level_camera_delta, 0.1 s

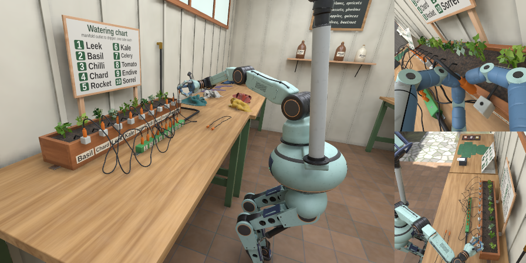R -107 239 1416, -83 15 -54, -16 86 49, 5, tips 0 -7 131, 14 8 132, -9 2 129. Base. Camera 418, 2 35 94, 100 -6 0

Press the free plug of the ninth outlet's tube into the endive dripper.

R495514501500500503495t500506496i488493492m509498495
